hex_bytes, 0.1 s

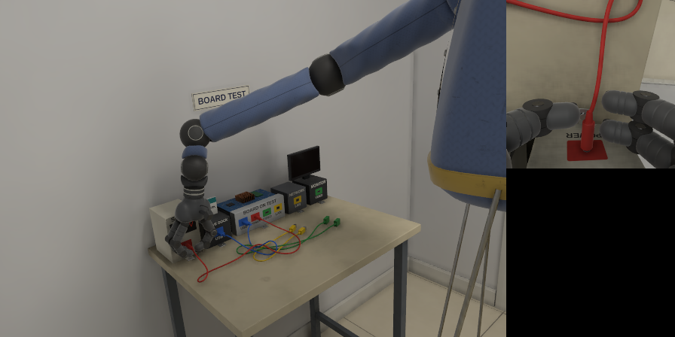R -237 552 1015, -16 99 -7, -75 -16 -64, 18, tips 0 -21 158, 15 19 160, -15 20 160. Base. Camera 585, -3 29 96, 100 10 0

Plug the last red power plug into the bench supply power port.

800800800800800800E3F8008287FF8007DE7FF8007DE7FF800800800
